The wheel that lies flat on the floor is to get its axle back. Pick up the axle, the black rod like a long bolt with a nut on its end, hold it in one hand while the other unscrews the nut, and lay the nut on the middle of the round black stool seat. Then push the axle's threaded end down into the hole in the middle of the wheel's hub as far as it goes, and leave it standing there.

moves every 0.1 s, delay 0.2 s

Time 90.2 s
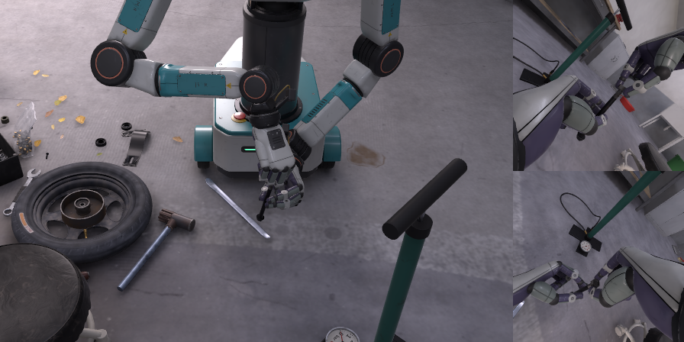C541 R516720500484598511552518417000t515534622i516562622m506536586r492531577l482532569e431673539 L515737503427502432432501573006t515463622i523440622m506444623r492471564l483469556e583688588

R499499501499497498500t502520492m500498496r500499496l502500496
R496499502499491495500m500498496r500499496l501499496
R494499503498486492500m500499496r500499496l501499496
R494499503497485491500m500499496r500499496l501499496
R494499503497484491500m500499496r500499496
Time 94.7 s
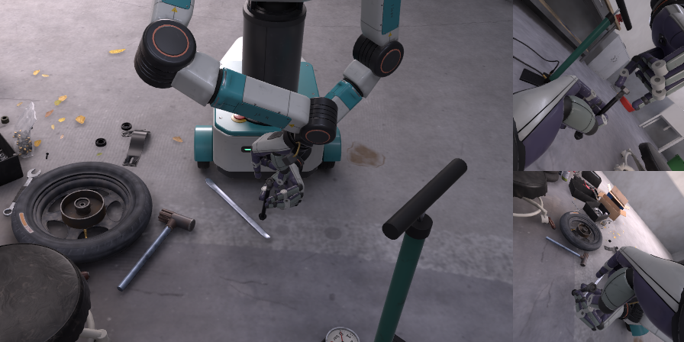C541 R513720502502600501432501573021t515519622i515574623m507535585r492530577l482531568e460641495 L515737503427502432432501574006t516463622i523440622m507444623r492471564l483469556e583688588

R500500500502555500500l500501502e461508513
R500500500501555500500 Lt500491497i499504499
R499499500501556500500
R499499501501556500500e453504524
R500499500501555500500
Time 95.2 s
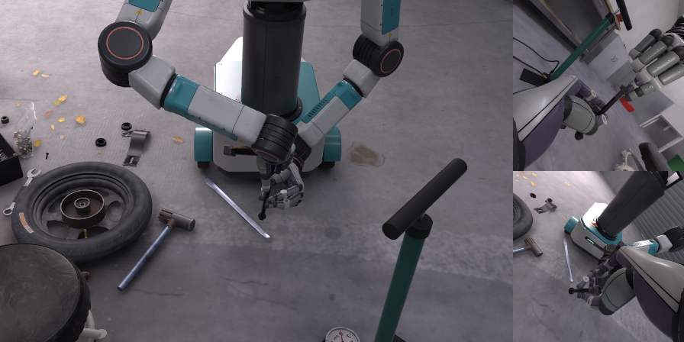C541 R513720502501600501539499592022t515519622i515575623m507536587r491531578l482532570e439646504 L515737503427502432432501574006t516463622i523441622m506444623r492471564l483469556e583688588

R500499500501555500500
R500500501501553500500
R501499501500551499500e468506533
R501498502500549499500e475520544
R500498502500547500500e483532552
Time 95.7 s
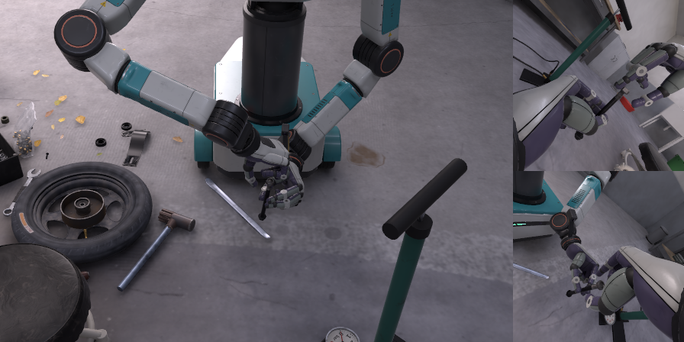C541 R513720502501600502597499526022t515519622i515575623m507536587r491531578l482532570e418648519 L515737503427502432432501574006t516463622i523441622m506444623r492471564l483469556e583688588

R500500501500547501500
R501500500500547500500
R501499500499548500500
R501499500499552501500
R501498500500555501500t500502500i500495500
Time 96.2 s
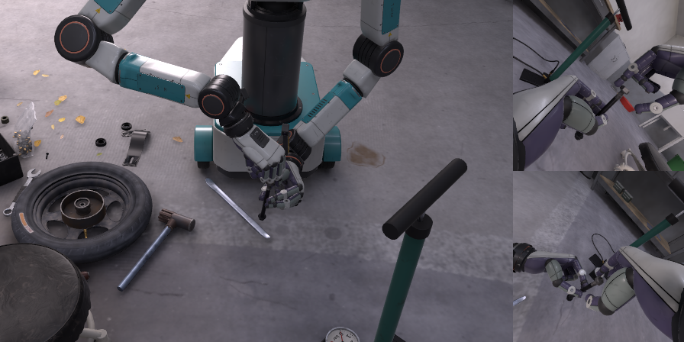C541 R513720502502600502575500434022t515519622i515576623m507536587r491531578l482532570e416664544 L515737503427502432432501574006t516463622i523441622m506444623r492471564l483469556e583688588

R501498500500556501500t500505500
R500498500499551502500
R500498500499531502500t500504500 Lt499490496i500503499
R500499500499511501500
hold
